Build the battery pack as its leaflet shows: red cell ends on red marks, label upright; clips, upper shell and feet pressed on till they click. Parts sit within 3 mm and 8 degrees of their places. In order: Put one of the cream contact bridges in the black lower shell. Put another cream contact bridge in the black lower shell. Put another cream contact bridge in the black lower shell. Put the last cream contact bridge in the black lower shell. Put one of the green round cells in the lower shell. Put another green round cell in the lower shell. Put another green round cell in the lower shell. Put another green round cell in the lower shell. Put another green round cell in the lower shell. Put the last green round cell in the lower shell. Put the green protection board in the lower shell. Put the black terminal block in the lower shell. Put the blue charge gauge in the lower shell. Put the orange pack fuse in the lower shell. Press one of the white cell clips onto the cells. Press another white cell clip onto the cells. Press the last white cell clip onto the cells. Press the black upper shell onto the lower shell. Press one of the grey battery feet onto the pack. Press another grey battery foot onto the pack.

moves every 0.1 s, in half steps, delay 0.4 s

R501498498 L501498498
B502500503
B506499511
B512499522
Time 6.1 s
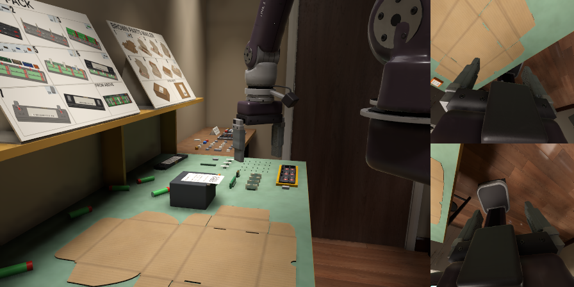C512 R612545445501600499589500546094e628424422 L526550439500600500589500545094e541435402

B519498534
B525498544
B530498554
B535498562
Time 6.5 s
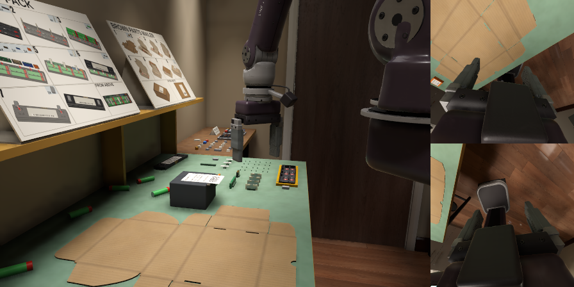C512 R610544446500600499588500548094e626424423 L524550439500600500588500547094e540435403

B539498570
B542498575
B545498580
B546498582
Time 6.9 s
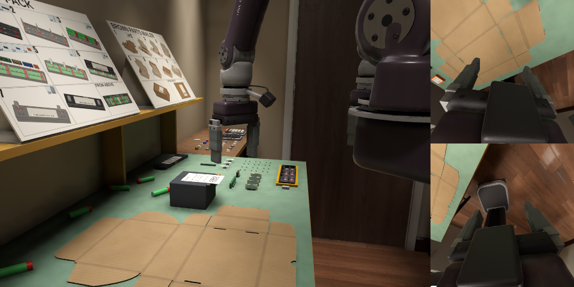C512 R594545456501600499581500559094e615424433 L510550436500600500581500559094e531435402

B546498583
B546498582
B545498579
B542498575
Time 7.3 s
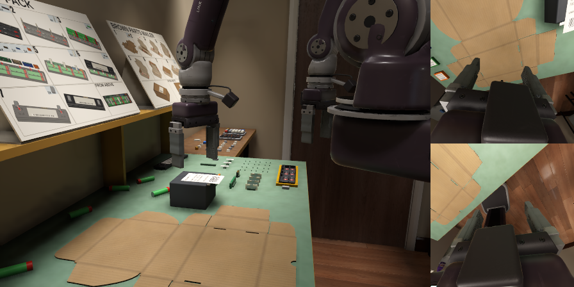C512 R564545465501600499565500576094e591424447 L487550428500600500566500575094e516435400

B539498570
B535498563
B530498553
B524499544
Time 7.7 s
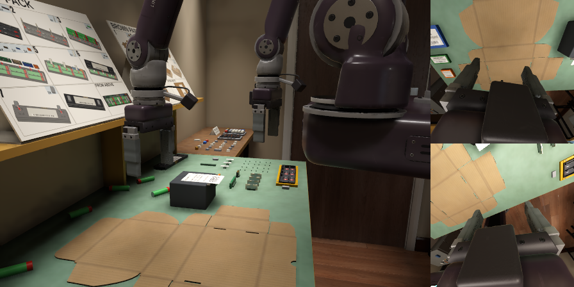C512 R532545468501600500546500589094e562424457 L465550414500600500547500588094e500435393

B518499533
B512499522
B506499511
hold
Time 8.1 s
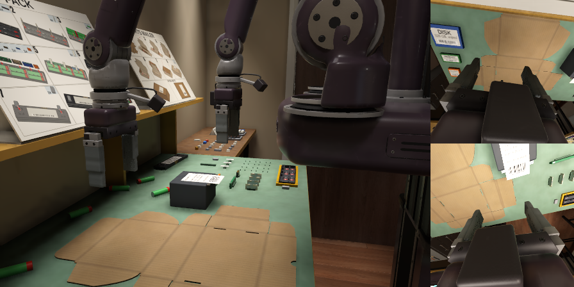C512 R508545465501600500530500595094e538423459 L452550400500600500531500595094e490435385

hold
hold
hold
hold
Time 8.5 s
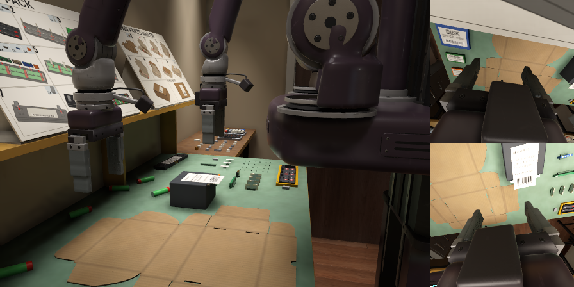C512 R501545463501600500525500597094e529423459 L448550395500600500526500597094e486435381

R512510515500500500460
R523524534500500500460
R536540554500500500460
R544550569502500501474
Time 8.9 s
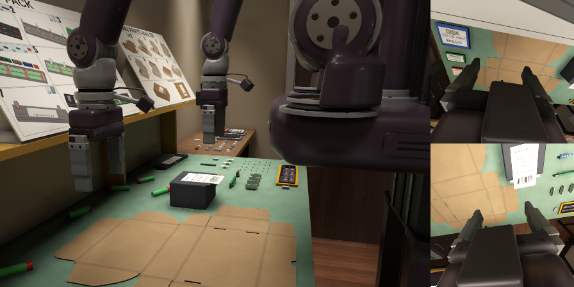C512 R501545463501600500525500597094e529424459 L448550395500600500526500597094e486435382

R549556575
R550556577
R552556578e512550570 Le499500502
R552554578502498501500
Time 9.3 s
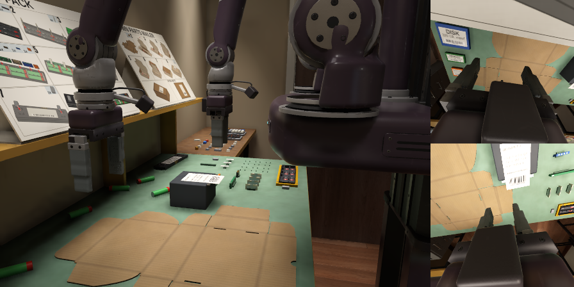C512 R506551471501600499525501597031e527426464 L448550395500600500526500597094e486435382

R552554578
R550554577
R547554578
R546550580
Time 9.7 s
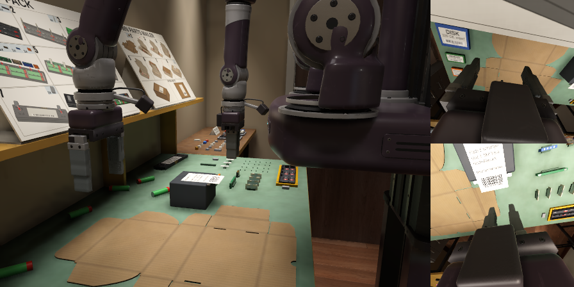C512 R516563487501600499525501597029e525435478 L448550395500600500526500597094e486435382

R543548573
R538546563
R526538545
R513528528
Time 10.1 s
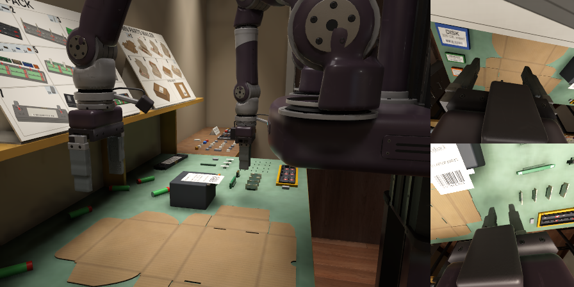C512 R526576502500600498524502597029e528447497 L448550395500600500526500597094e486435382

R506514513
hold
hold
hold
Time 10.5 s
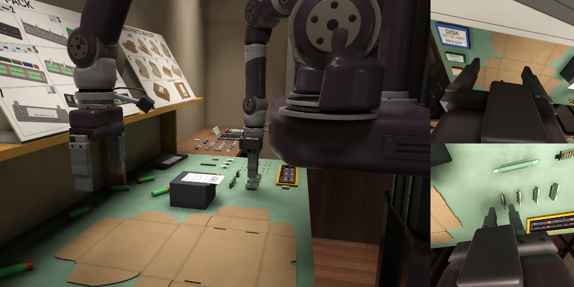C512 R533585513500600498524502597029e535457507 L448550395500600500526500597094e486435382

R500498500
hold
R499506497502500501500
R495520492
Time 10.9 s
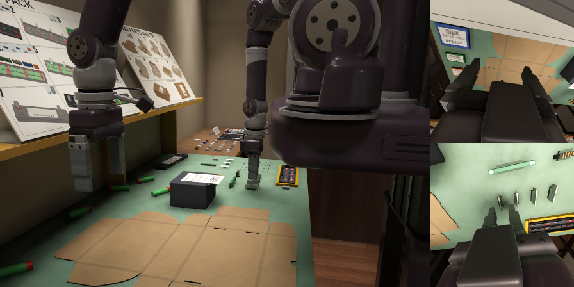C512 R533586514500600499524501597029e537460507 L448550395500600500526500597094e486435382

R494530494502500501494
R496530495
R499522497
hold
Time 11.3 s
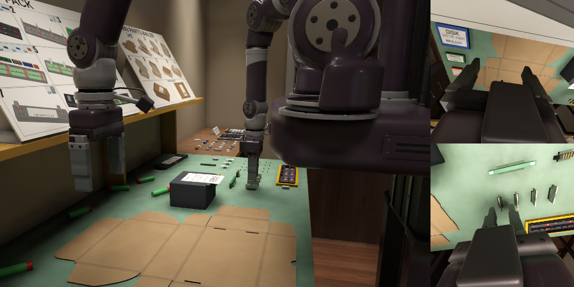C512 R533588514500600500524500597029e537460506 L448550395500600500526500597094e486435382

R501500498
hold
hold
hold
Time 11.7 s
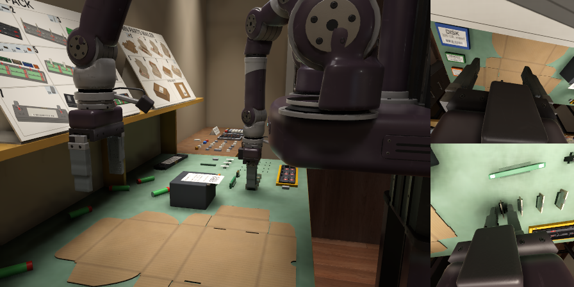C512 R532594513500600500524500597023e536467505 L448550395500600500526500597094e486435382

R501498498500500500477
hold
hold
hold
hold
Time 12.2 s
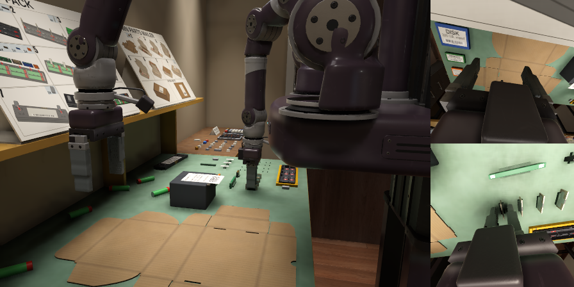C512 R532594513500600500524500597023e536467505 L448550395500600500526500597094e486435382

hold
hold
hold
R503486499
R503462499
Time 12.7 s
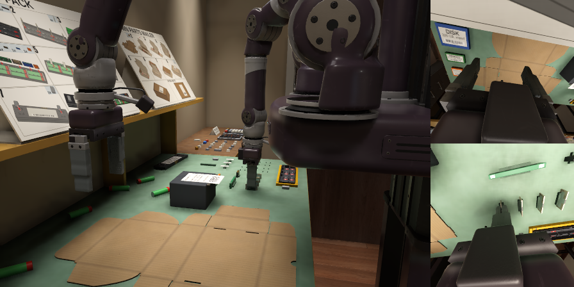C512 R532594513500600500524500597001e536467505 L448550395500600500526500597094e486435382

R520452513
R552462538
R578480560
R592494568
R594498572
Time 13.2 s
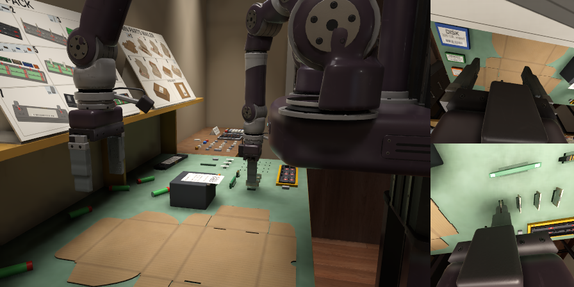C512 R532589513500600500524500597001e536463505 L448550395500600500526500597094e486435382

R591498573
R577500561502500497500
R551500540
R530498527
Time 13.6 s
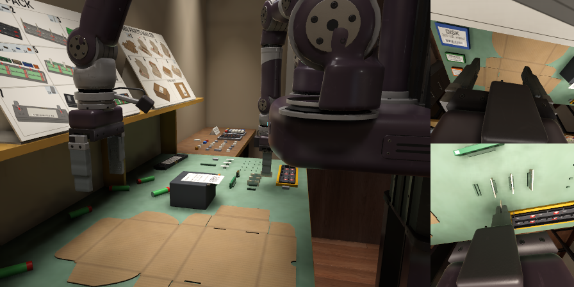C512 R548585525499600500524501597001e548458516 L448550395500600500526500597094e486435382

R523498520
R523500520
R524500518
R525500516
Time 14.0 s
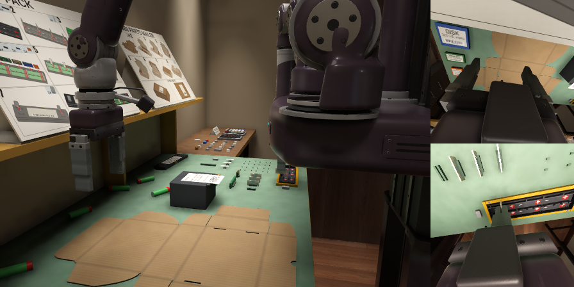C512 R561586535499600500524500597001e561459526 L449550395500600500526500597094e486435382

R524502518
R523510520
R519512515499498502500
R511506509
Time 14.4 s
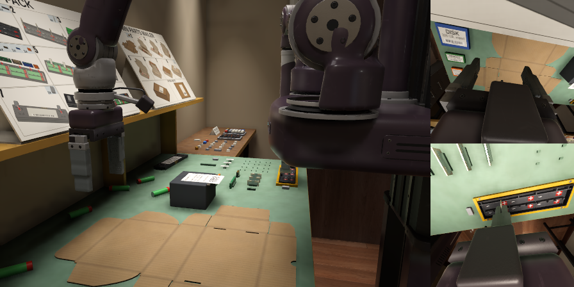C512 R565586539500600501524499597001e564460529 L448550395500600500526500597094e486435382

R506500506499500502500
hold
hold
R500496500
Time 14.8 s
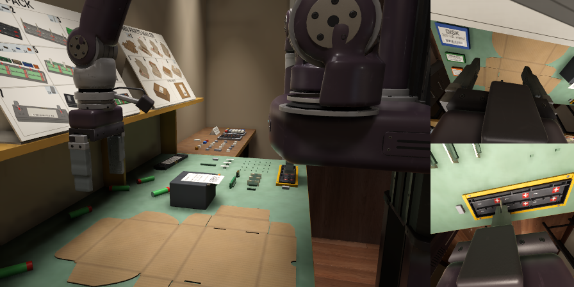C512 R569589542501600501523499597001e568462531 L448550395500600500526500597094e485435382

hold
hold
hold
R499498497
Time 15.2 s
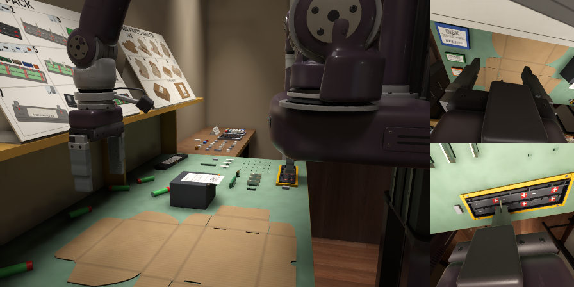C512 R570589543501600501524499597001e568462531 L448550395500600500526500597094e484434382

R498500496
R496502495
R498502496
R499502497
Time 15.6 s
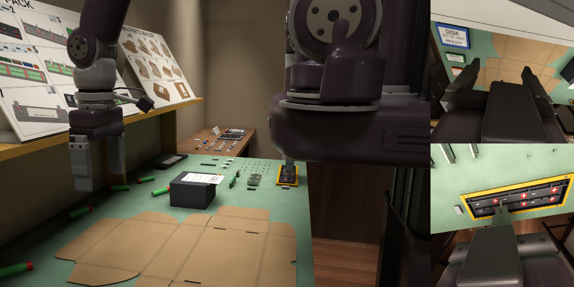C512 R569589543501600501524499597001e568462531 L448550395500600500526500597094e484434382

R501504498
R502504497
R505502496499500502500
R505502496
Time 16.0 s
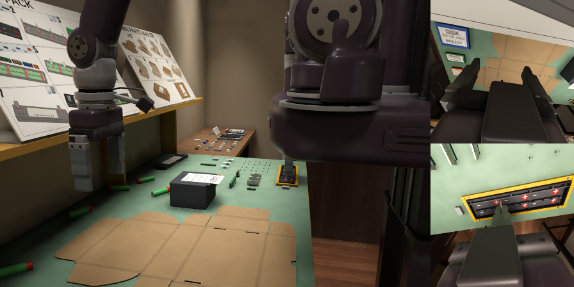C512 R569590542501600501523499597001e568463532 L448550395500600500526500597094e484434382

R504504498
R501508498
R501510498
R500506500
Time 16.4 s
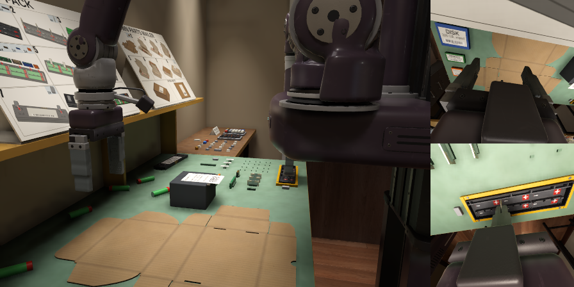C512 R569591542500600500523500597001e568464532 L448550395500600500526500597094e484434382

R501502498
hold
hold
hold
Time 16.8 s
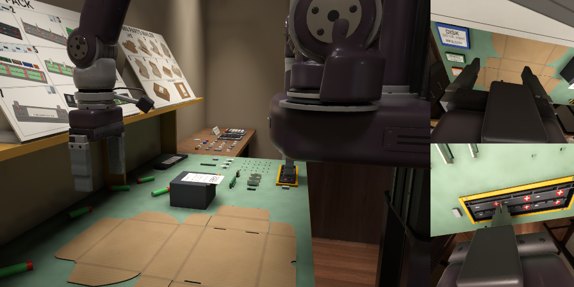C512 R569593542500600500523500597001e568466532 L448550395500600500526500597094e484434382

hold
hold
R499496497
R500496496
R502496497
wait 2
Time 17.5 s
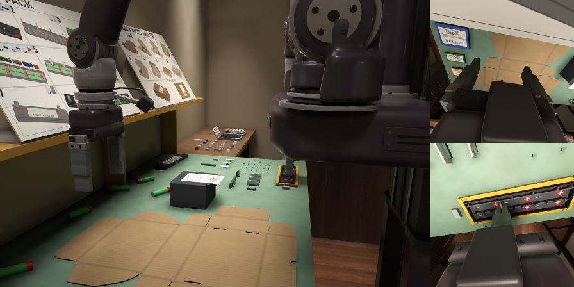C512 R569593542500600500523500597001e568466532 L448550395500600500526500597094e484434382

R501498498500500500511
hold
hold
hold
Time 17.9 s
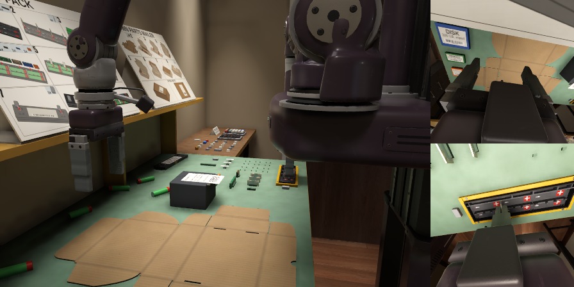C512 R569593542500600500523500597001e568466532 L448550395500600500526500597094e484434382

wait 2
R499496497
R487482499
R469468499500500500517
R436468499
R406480499
R390492501
